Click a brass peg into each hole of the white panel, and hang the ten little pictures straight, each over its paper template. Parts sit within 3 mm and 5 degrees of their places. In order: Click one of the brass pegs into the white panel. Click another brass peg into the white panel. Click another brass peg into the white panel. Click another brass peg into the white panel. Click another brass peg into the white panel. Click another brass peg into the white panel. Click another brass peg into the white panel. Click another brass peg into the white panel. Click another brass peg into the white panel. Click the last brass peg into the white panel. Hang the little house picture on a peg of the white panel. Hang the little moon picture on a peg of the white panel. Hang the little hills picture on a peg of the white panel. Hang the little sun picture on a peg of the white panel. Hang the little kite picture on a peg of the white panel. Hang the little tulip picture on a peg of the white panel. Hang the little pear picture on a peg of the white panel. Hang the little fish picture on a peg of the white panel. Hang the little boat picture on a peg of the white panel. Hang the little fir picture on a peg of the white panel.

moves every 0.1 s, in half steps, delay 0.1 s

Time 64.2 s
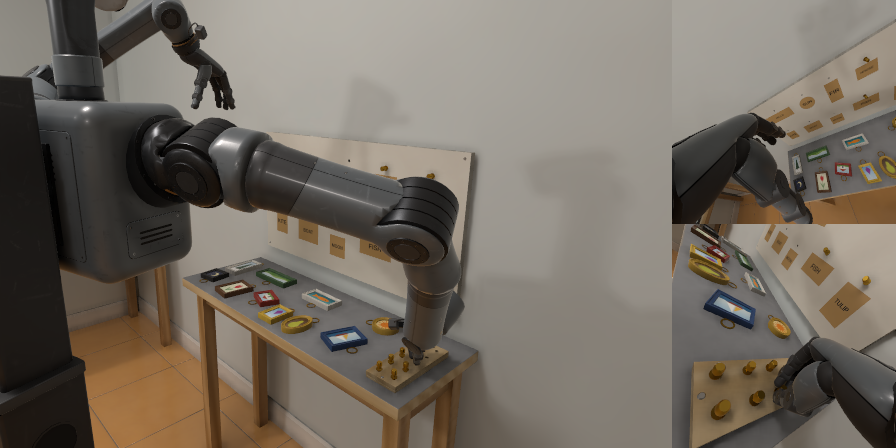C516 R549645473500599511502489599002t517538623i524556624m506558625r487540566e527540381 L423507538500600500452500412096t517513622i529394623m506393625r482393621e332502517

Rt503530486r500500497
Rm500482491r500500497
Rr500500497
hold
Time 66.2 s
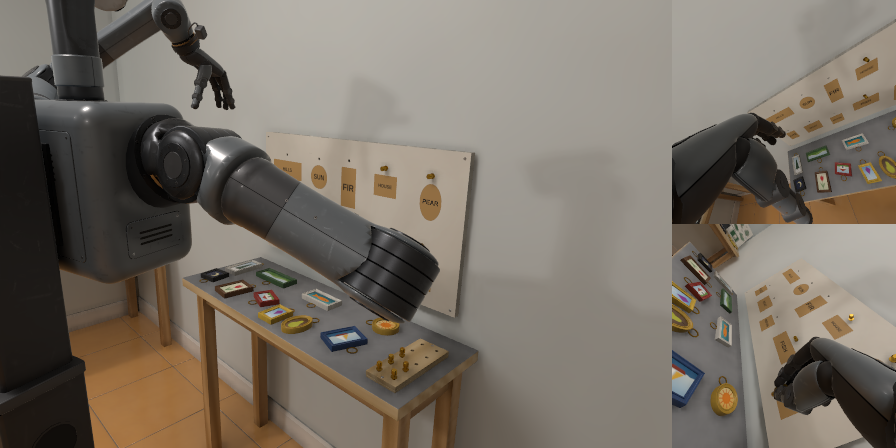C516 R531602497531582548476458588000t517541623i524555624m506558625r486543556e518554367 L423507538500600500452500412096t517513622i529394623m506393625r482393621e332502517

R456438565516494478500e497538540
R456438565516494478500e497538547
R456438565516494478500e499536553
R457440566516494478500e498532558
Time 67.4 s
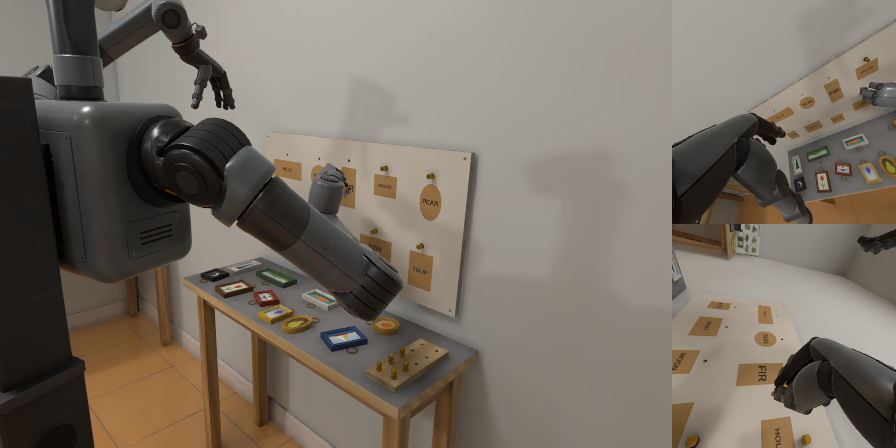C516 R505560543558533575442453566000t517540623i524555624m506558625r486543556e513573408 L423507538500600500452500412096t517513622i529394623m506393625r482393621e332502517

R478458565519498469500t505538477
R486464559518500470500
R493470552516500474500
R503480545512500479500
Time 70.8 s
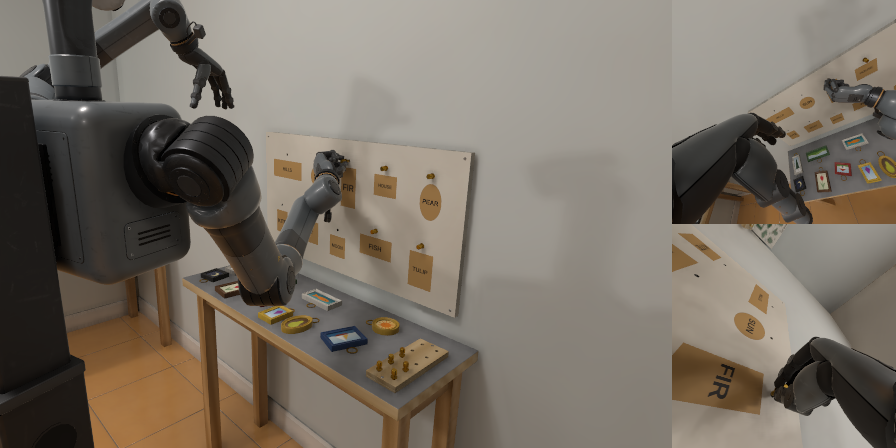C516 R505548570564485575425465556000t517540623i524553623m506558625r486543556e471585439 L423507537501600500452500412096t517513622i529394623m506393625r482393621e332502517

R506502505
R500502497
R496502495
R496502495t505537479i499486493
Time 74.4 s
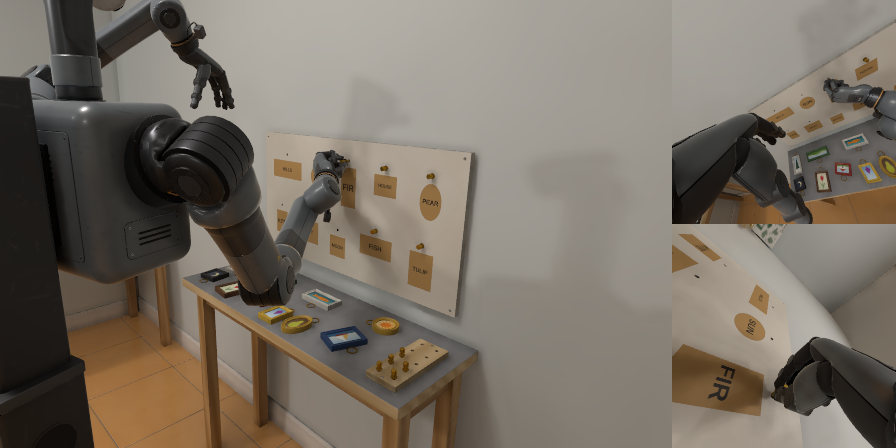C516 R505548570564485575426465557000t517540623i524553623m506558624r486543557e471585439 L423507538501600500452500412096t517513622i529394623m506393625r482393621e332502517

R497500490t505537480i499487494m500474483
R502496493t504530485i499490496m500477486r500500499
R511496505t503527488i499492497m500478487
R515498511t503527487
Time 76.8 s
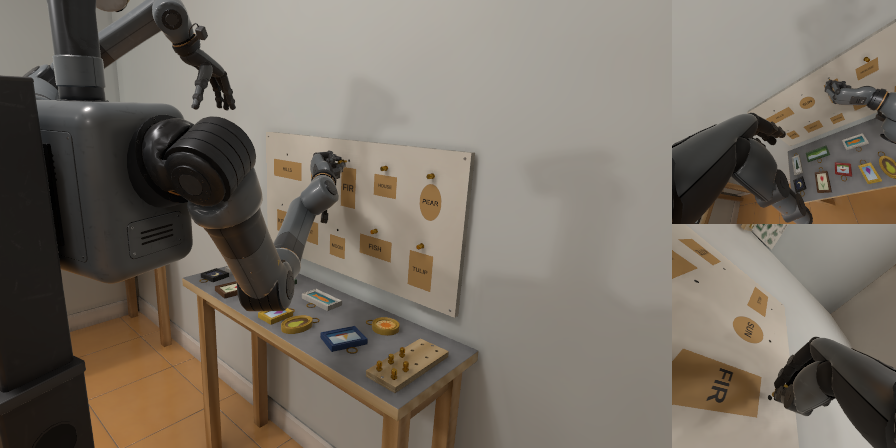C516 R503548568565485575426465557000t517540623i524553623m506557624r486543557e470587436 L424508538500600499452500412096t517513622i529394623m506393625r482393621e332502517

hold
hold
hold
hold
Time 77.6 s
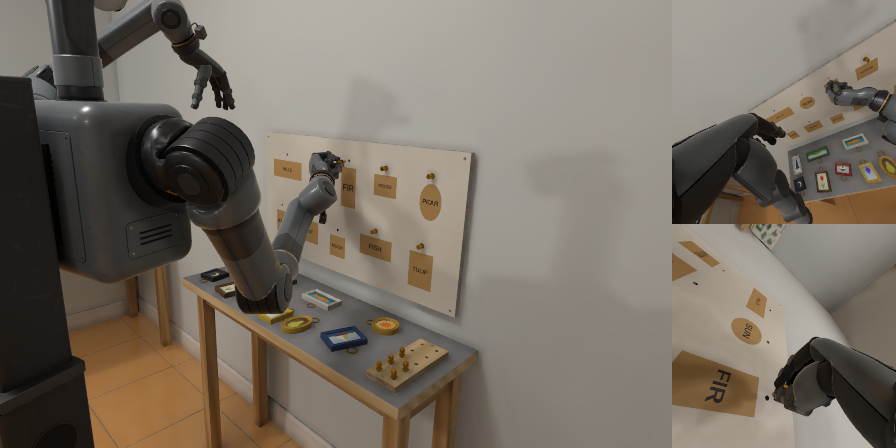C516 R502548567564485575426465557000t517539623i524553623m506558624r486543556e470588435 L423507538500600500452500412096t517513622i529394623m506393625r482393621e332502517

R507498510500502503500
R514496519498504507500
R518496521
R519498519498502501500
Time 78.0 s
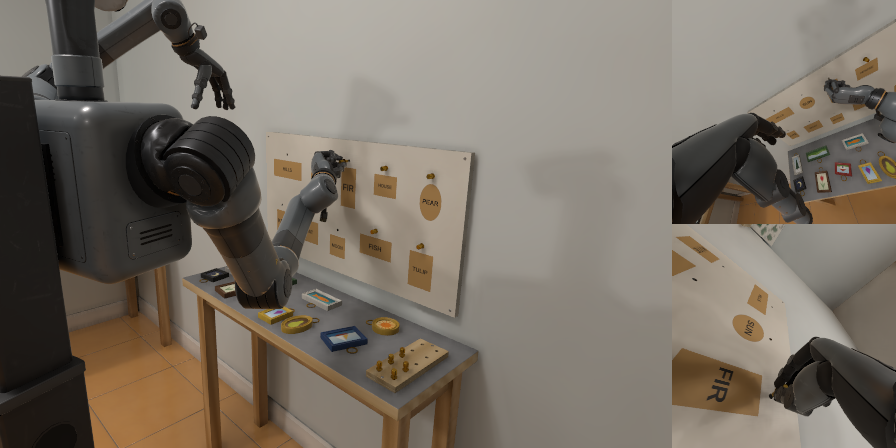C516 R504547569566488574428463558000t517539623i524553623m506558624r486543556e470586438 L423507538500600500452500412096t517513622i529394623m506393625r482393621e332502517

hold
R505498504t503530486i499491496m500477486r500500501
Rt504534483i499489495m500476484
Rt505537479i499487494m500474482
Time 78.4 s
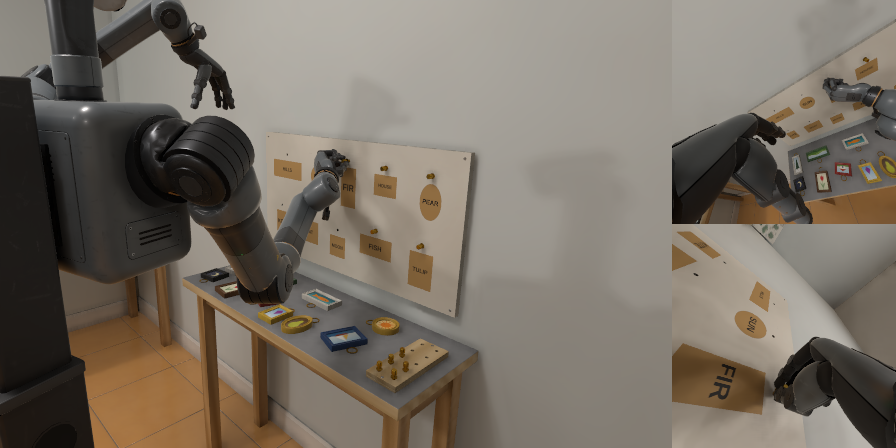C516 R506547571567488574428463559000t517539623i524553623m506557624r486543556e470585440 L423507538500600500452500412096t517513622i529394623m506393625r482393621e332502517

R505500504t505539478i499486494m500473482
R510502507
R519506513
R528508522
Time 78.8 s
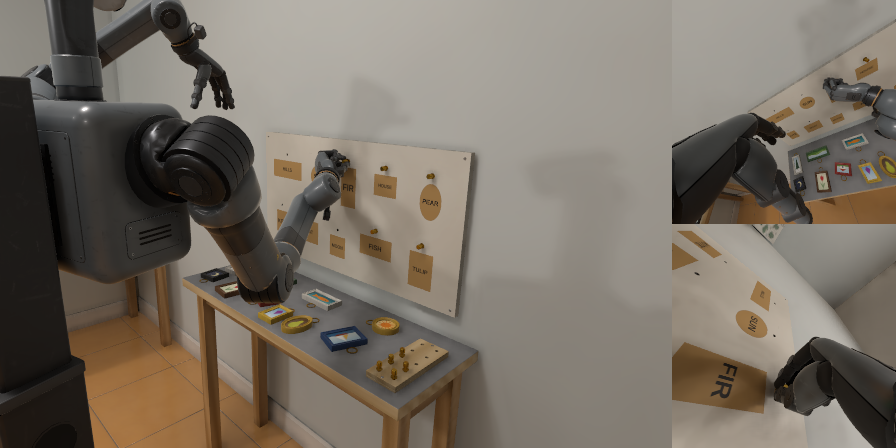C516 R506548572566488574428463559000t517539623i524553623m506557624r486543557e470584440 L423507538501600500452500412096t517513622i529394623m506393625r482393621e332502517

R538510525
R536510523t507541475i499484491m500478488
R533512518
hold
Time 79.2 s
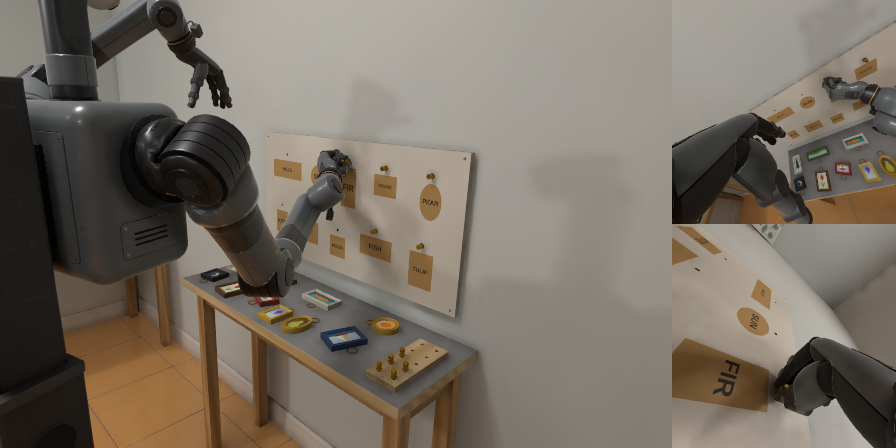C516 R508548573566487574427463558000t516540623i524551622m506558624r486543557e471583443 L422507536501600500453501412096t517513622i529394623m506393625r482393621e332502516

L513506511
R526510518t506530484i499491496m500480491
R514506509498502501500t502511496i500497499m500493498 L508504511
R504500502500500500500t501499500i500501500m500499500
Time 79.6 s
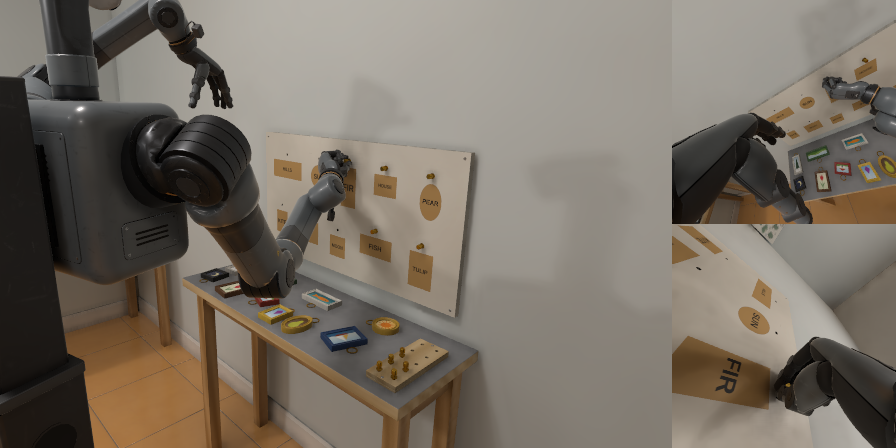C516 R508548572566487574427463558000t515542622i524549621m506561625r486543557e471583442 L422507537501600500452500412096t517513622i529394623m506393625r482393621e332502517

R501500502t501499500m500500499
R500500503t501499500i500502500m500501500
Rt501498500i500503500m500501499 L497500500
R501500502t501492500i501508501m500504499r500499502
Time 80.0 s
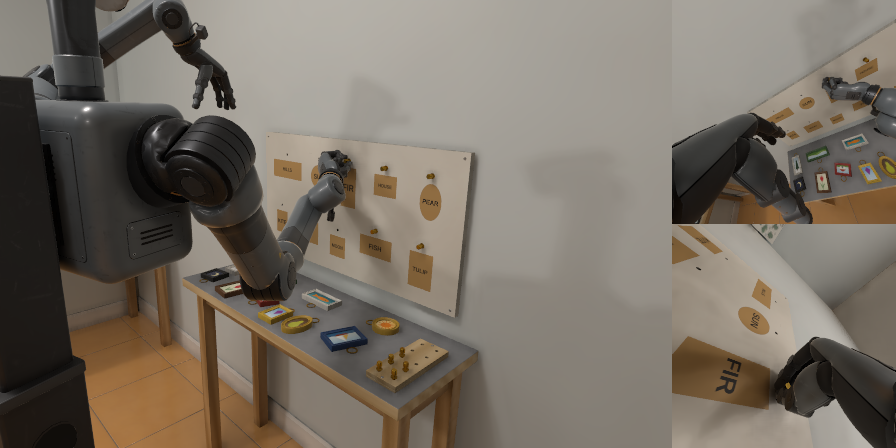C516 R508548572566486574427463558000t515540622i524550621m506563626r486543557e471584441 L424507538500600500452500412096t517513622i529394623m506393625r482393621e333502517

R500500500t502483501i502520503m500510499r500499505
R498500497t502479501i502525503m500511499r500498506
R488498484t502481501i502522502m500505500r500498506
R476502470t501498501i500501501m500496500r500499506
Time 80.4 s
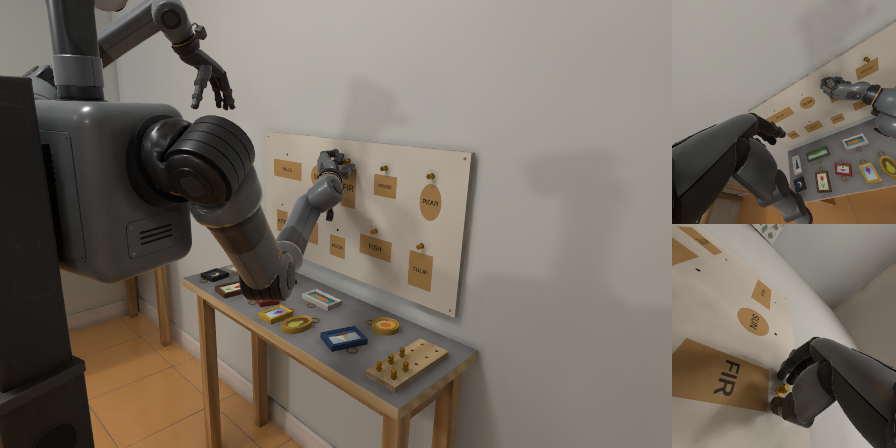C516 R508548572566487574427463558027t517527623i525568623m506572624r487541561e471584441 L423507538500600499452500412096t517513622i529394623m506393625r482393621e332502517

R467506458498498507500t500506501i499491501m500490500
R468512446492498513500m500495500r500500502e504530445
R482518441486498522500t499506500m500495500e516526441
R498528442484498529500t500505500i500496500e529520442
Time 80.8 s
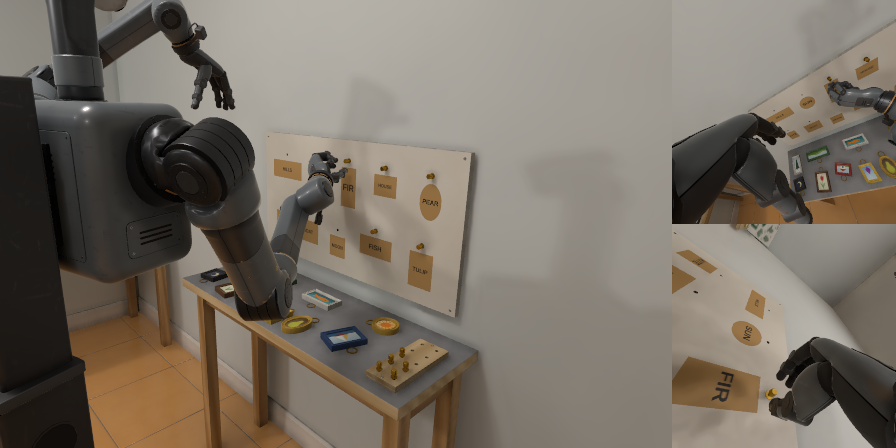C516 R501550562566494575429460559024t517525624i525567625m506566624r487540567e470589432 L423507538500600499452500412096t517513622i529394623m506393625r482393621e332502517

R511536440482498530500t500503499m500498499e536516441
R517542438481498531500t501514496i499492498m500493498r500500498e537512438
R522548435481500531500t500502500i500498500m500499500r500500499e536510434
R527552431482500533500t501508498i500496499m500496499r500500498e531506430
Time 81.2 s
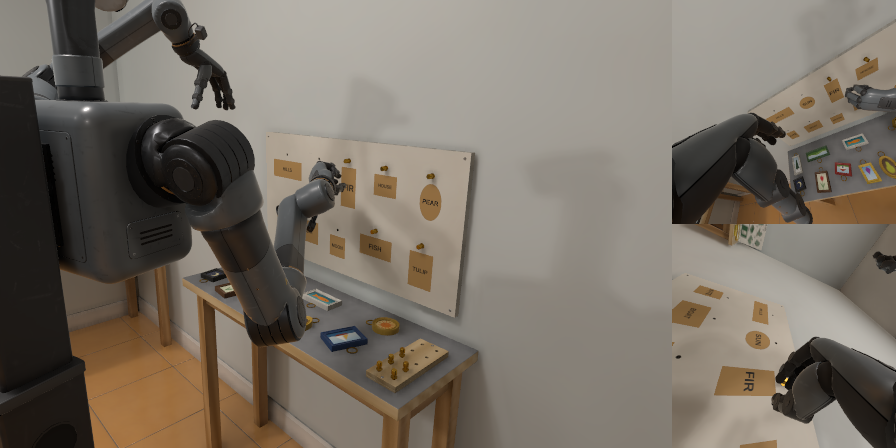C516 R503559548563520575439453564009t517535622i525561624m506561623r487540566e477593419 L423507538500600499452500412096t517513622i529394623m506393625r482393621e332502517

R531556430481502531500t499494502i500503501m500503501r500500501e529502427
R535558430481502529500e529498427
R540562429481502529500
R541564431481504529500
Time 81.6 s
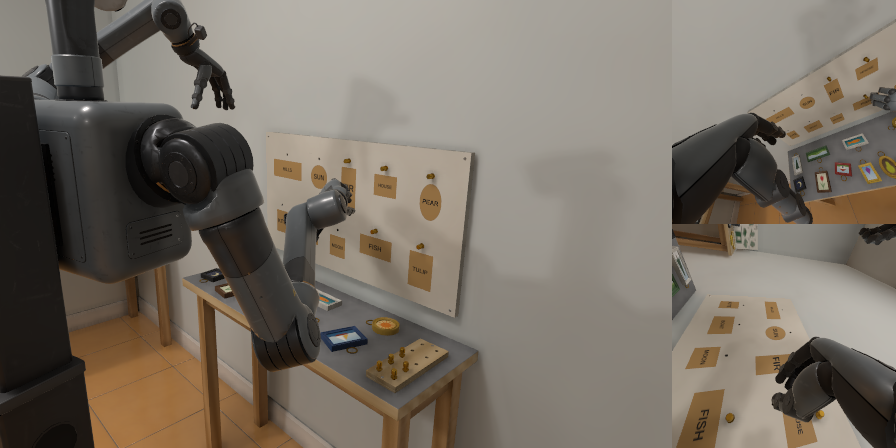C516 R510573532556544570451450571015t517531623i525563625m506563624r487540566e484594403 L423507538500600499452500412096t517513622i529394623m506393625r482393621e332502517

R542564432483504527500i500501500
R541564433483504527500
R543566434482504526500
R544568435482506526500
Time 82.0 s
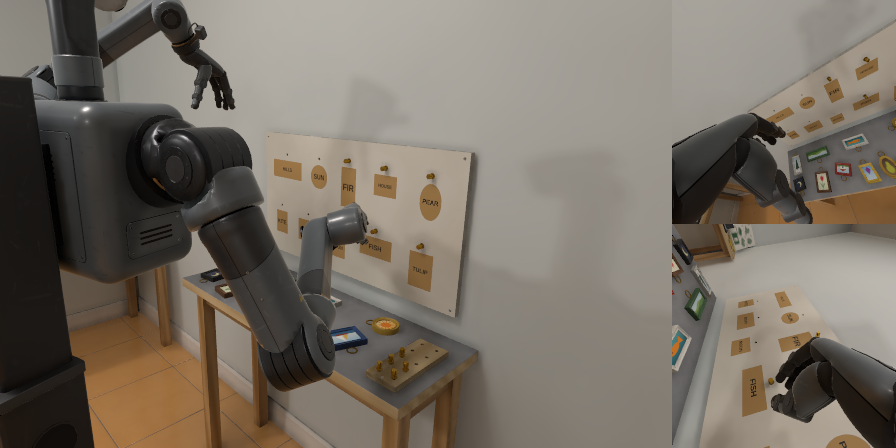C516 R519588517546564561464451579017t516530624i525564625m506563624r487540567e489591387 L423507538500600499452500412096t517513622i529394623m506393625r482393621e332502517

R544568438482506526500
R544570438479506525500
R544570438479506525500
R545570440479508525500
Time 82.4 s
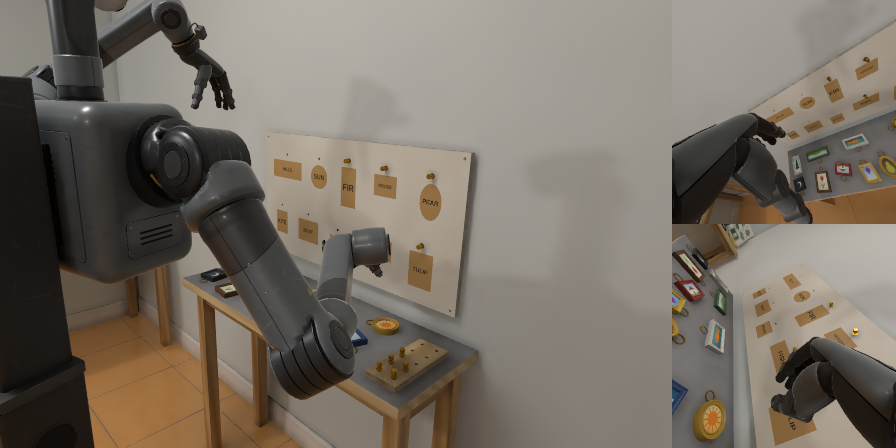C516 R528604503534580549476457587017t516530624i525564625m506563624r487540567e495584375 L423507538500600499452500412096t517513622i529394623m506393625r482393621e332502517

R543570444477508526500
R541570448477508526500
R540566453477508526500e528474497
R537564458474508526500
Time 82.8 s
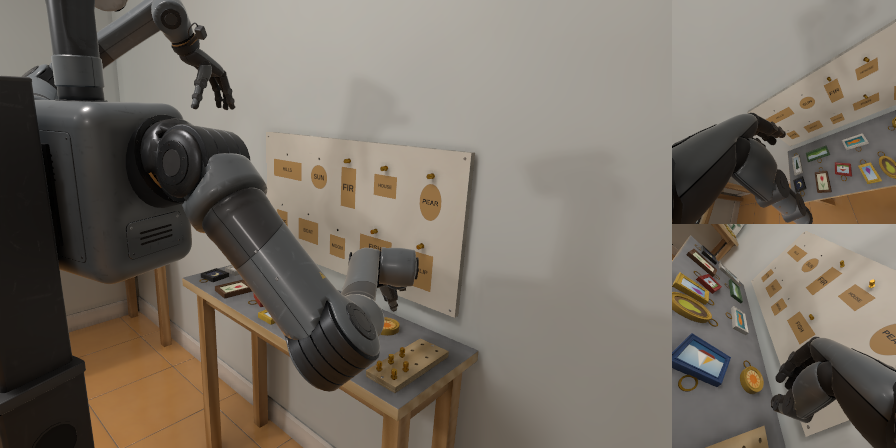C516 R537621490519593533489469594017t516530624i525564625m506563624r487540567e502576368 L423507538500600500452500412096t517513622i529394623m506393625r482393621e332502517

R531560468476508525500
R527558473476508522500
R519550479482508516500
R511542487488504511500
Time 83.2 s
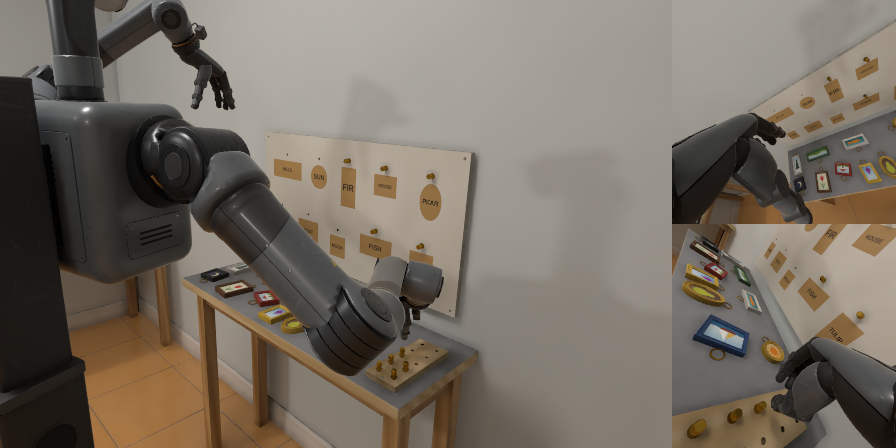C516 R543634482503599515499485599017t516530624i525564625m506563624r487540567e507572371 L423507538500600500452500412096t517513622i529394623m506393625r482393621e332502517

R504524495
hold
hold
hold
R500500500
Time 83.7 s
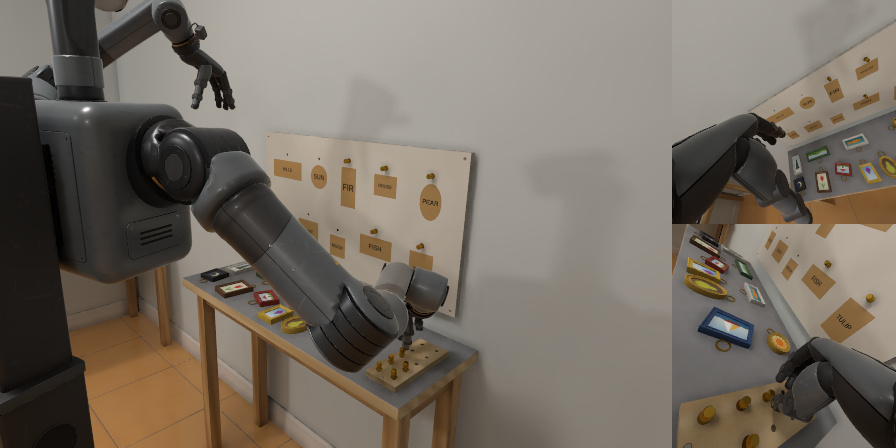C516 R543638481500599512501488599017t516530624i525564625m506563624r487540567e508573374 L423507538500600500452500412096t517513622i529394623m506393625r482393621e332502517

R500504500500502500500
R496518498
R493534498497502500500
R494540499
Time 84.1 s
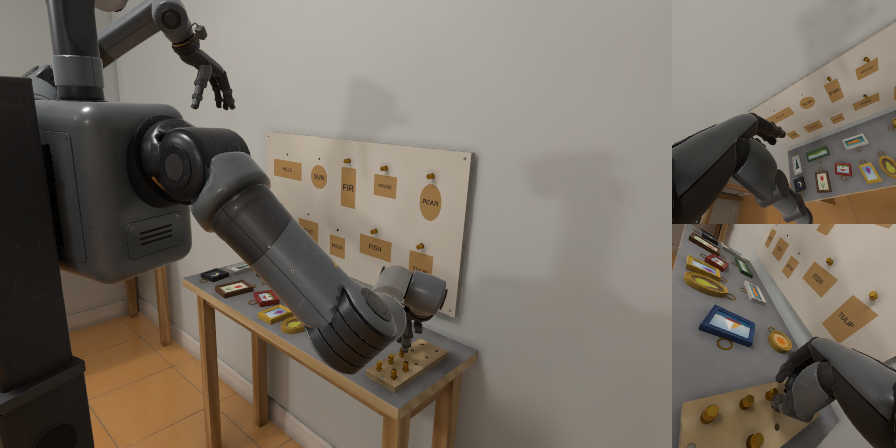C516 R543641481500599511502489599017t516530624i525564625m506563624r487540567e507574374 L423507538500600500452500412096t517513622i529394623m506393625r482393621e332502517

R496536501
R500522500
hold
hold
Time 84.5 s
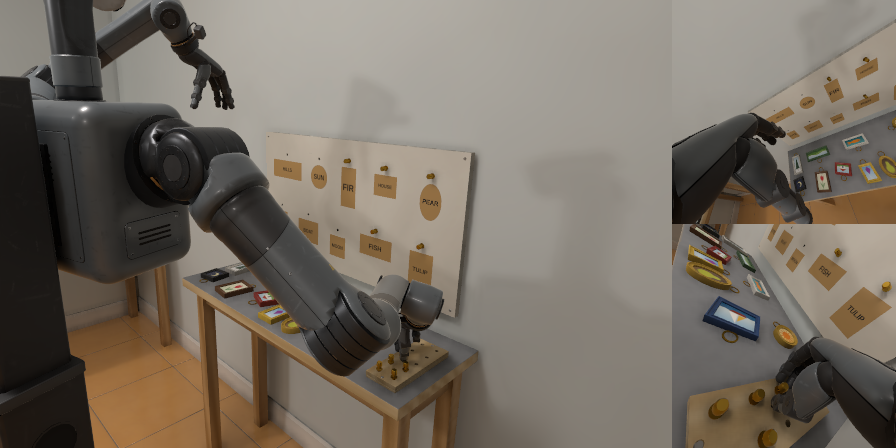C516 R542646481501599510502490599017t517530624i525564625m506563624r487540567e506576376 L423507538501600500452500412096t517513622i529394623m506393625r482393621e332502517

hold
R498498497
R495488494t500503500i500497500m500498500
R499486496t500505500i499495500m500496500
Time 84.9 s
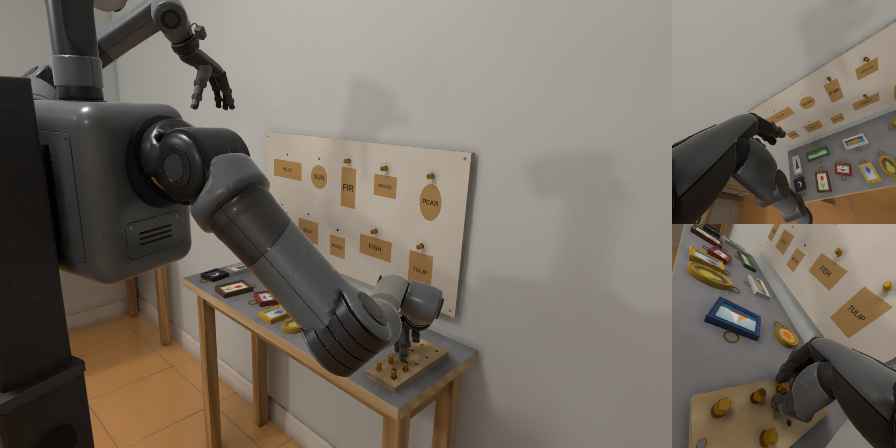C516 R542645480500600510502490599017t516530624i525564625m506563624r487540567e506575375 L423508538500600500452500412096t517513622i529394623m506393625r482393621e332502517

Rt500505500i499494500m500496500
R499496498t500505500i499494500m500496500
Rt500505500i499494500m500496500
R500500500t500500499i500499499m500495500
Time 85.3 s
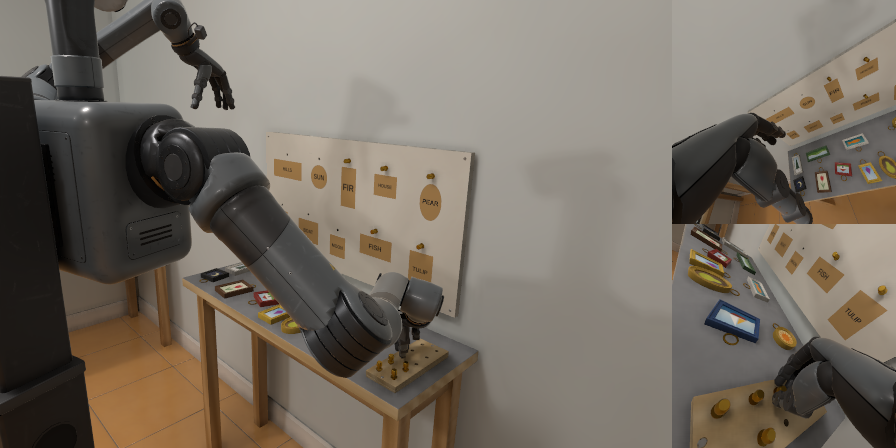C516 R542644480500599510502490599007t516535624i524558625m506559625r487540567e506575374 L423507538500600500452500412096t517513622i529394623m506393625r482393621e332502517

Rt501509497i500494498m500497498
Rt504526489i499487494m500490494r500500498
Rt505533485i499483493m500487493r500500497
Rm500487493
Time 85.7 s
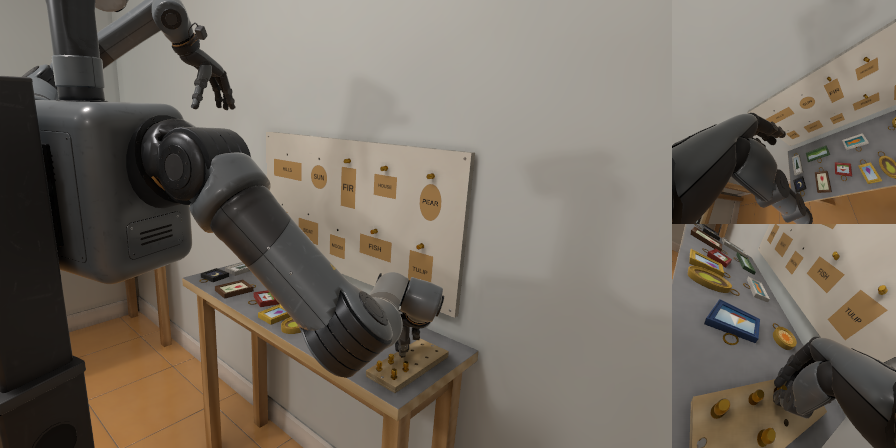C516 R542644480500599510502490599002t517538623i524556625m506557624r487540565e506575374 L423507538500600500452500412096t517513622i529394623m506393625r482393621e332502517

Rt504529486m500486493r500500497
Ri499483493m500485492r500500497
Rt504530485i499483492r500500497
hold
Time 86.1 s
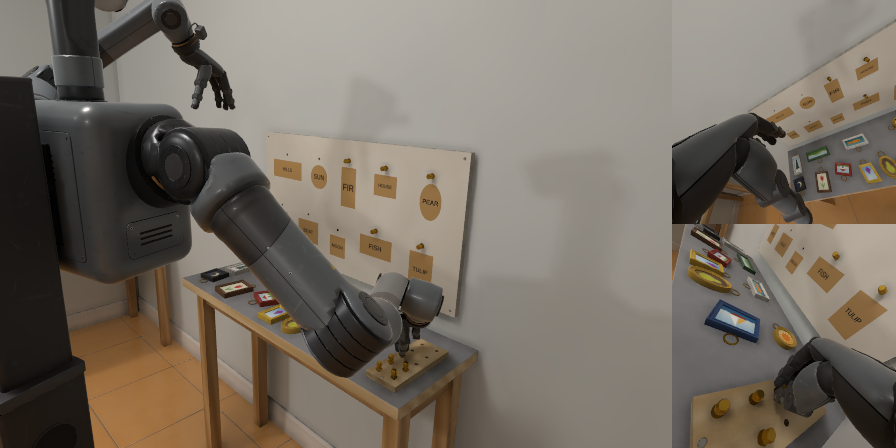C516 R542644480500599510502490599001t517539623i524555625m506557624r487540562e506575374 L423507538500600500452500412096t517513622i529394623m506393625r482393621e332502517

Rt505531484i499482492m500484491r500500497
R500496500t505532483m500483491
R500482500t506533483m500482490r500501498
R500466500t506533482i499482491r500501498
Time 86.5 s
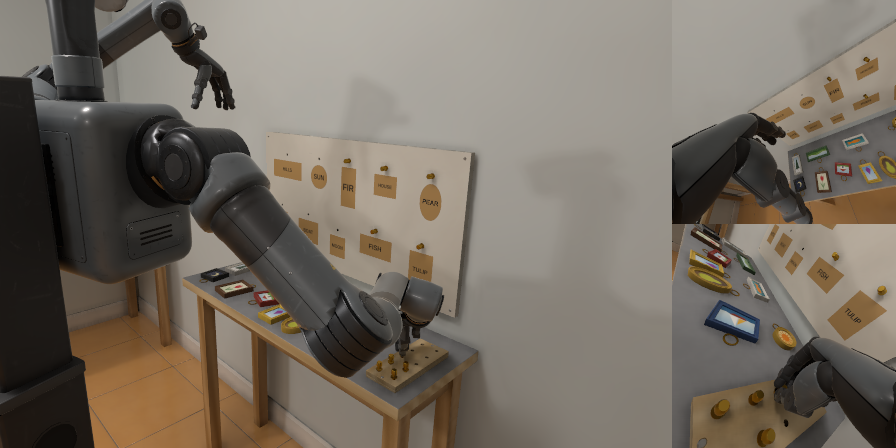C516 R542644480500599510502490599001t516539623i524554624m506558624r487540559e506575374 L423507538500600500452500412096t517513622i529394623m506393625r482393621e332502517

R497454502502498499500t506534481m500481489
R493450508506496495500t506535481r500501499
R485452516512492489500t507535480r500502499
R476458525519486481500t507536480i499482491m500480488
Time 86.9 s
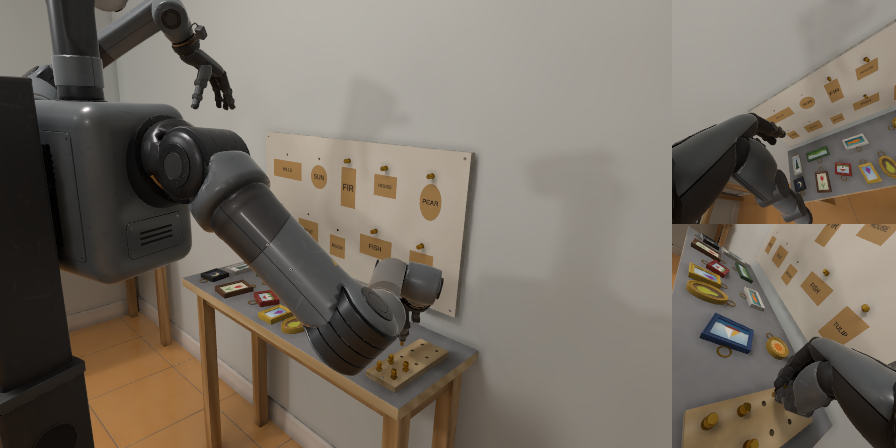C516 R541633481503599514500486599000t515539622i524553624m506558624r487542557e507572371 L423507538500600500452500412096t517513622i529394623m506393625r482393621e332502517

R470464534521482477500t508536479m500479487
R465470540522482476500t508537479i499482491
R459470549521482475500t508537478i498481491m500478487
R457472556520484473500t508538478
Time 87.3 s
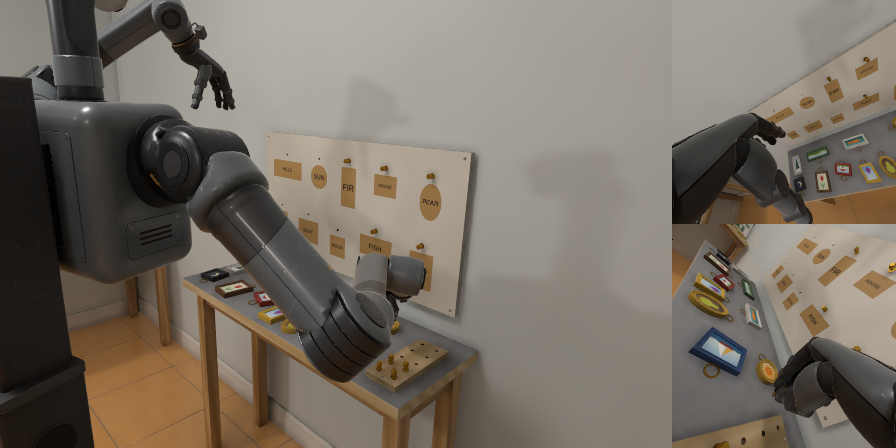C516 R535625490517594530484472595000t515540622i524553624m506558624r486543556e505573369 L423507538500600500452500412096t517513622i529394623m506393625r482393621e332502517

R454472563520484473500
R451474565520484473500
R449472569519484471500e471540541
R447474573518484470500
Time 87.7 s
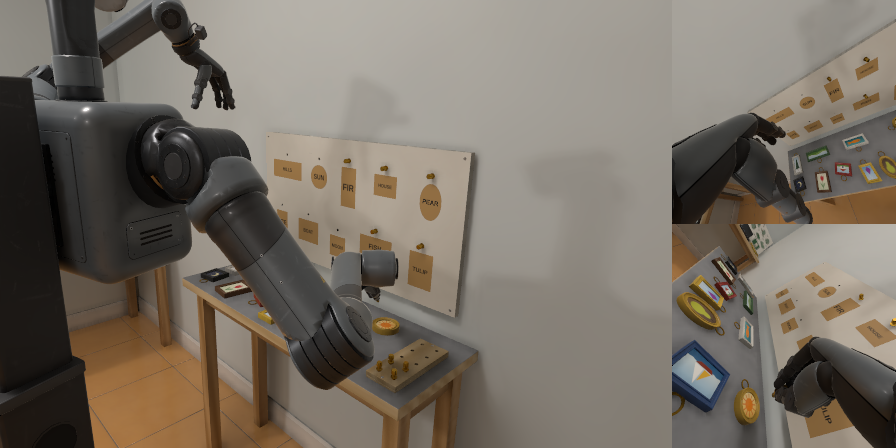C516 R525619504531583546466465587000t515540622i524553624m506558624r486543556e501580375 L423507538500600500452500412096t517513622i529394623m506393625r482393621e332502517

R445476577518486470500
R446478579516488471500
R447478580515488469500
R448480582516488468500
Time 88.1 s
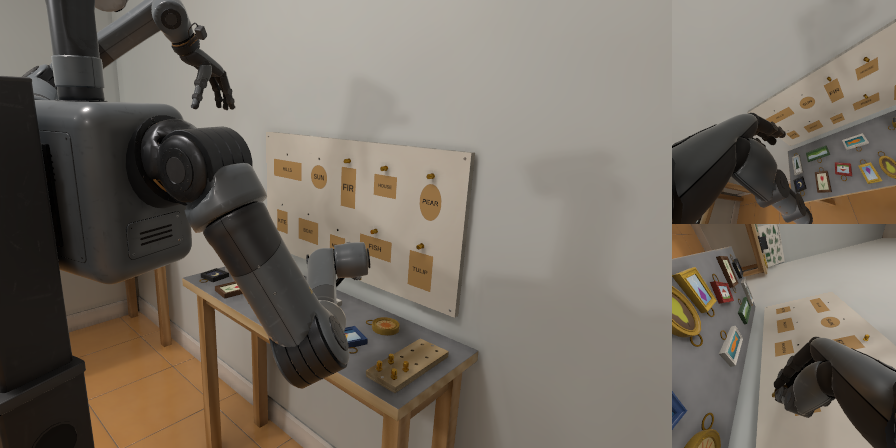C516 R514613522543568559449464578000t515540622i524553624m506558624r486543556e494588386 L423507538500600500452500412096t517513622i529394623m506393625r482393621e332502517

R448482582516490468500m500477486
R452484580514490468500
R455486580512492466500
R458486578514492465500
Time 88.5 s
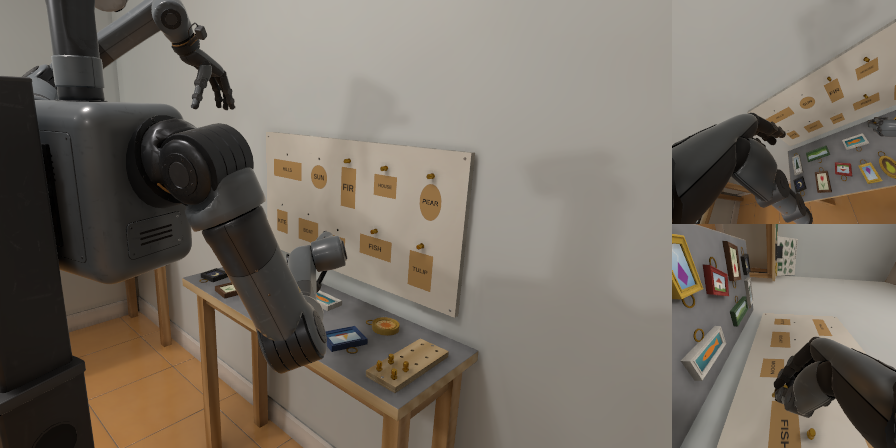C516 R503608541553549570434471570000t515540622i524552624m506558624r486543556e486593402 L423507538500600500452500412096t517513622i529394623m506393625r482393621e332502517

R463488574515494467500
R469490570512496466500
R474492566512496466500
R479492563512496466500
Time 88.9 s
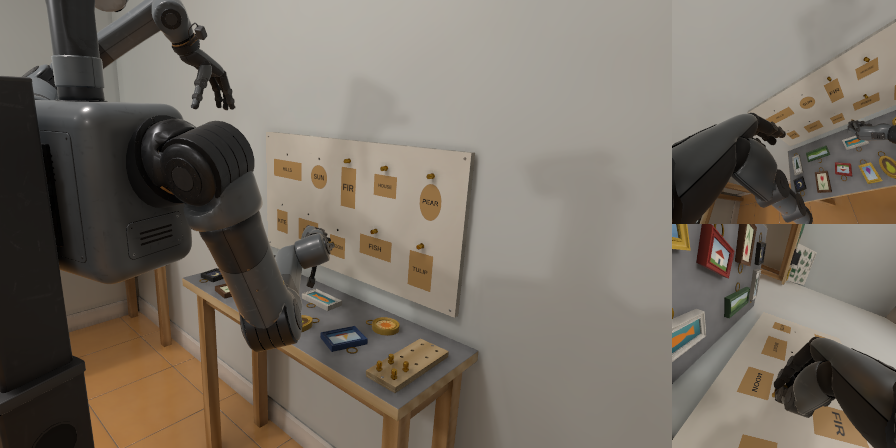C516 R496605556559529575426481565000t515540622i524552624m506558624r486543556e476594417 L423507538500600500452500412096t517513622i529394623m506393625r482393621e332502517

R487496557511498465500
R493496552511500467500
R501498546508500477500
R509498536504500485500t509538477m500477485
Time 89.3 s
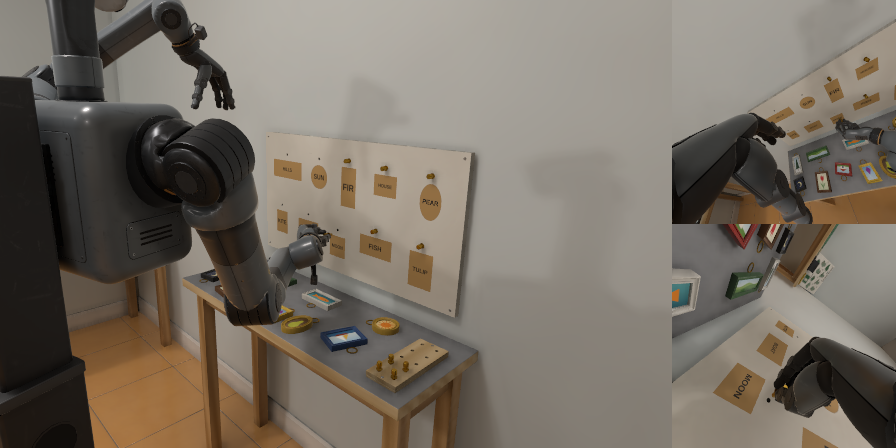C516 R493603570562504578422496563000t515540622i524552624m506558624r486543556e466591431 L423507538500600500452500412096t517513622i529394623m506393625r482393621e332502517

R510500520502500493500
hold
R502498499500500500500
hold
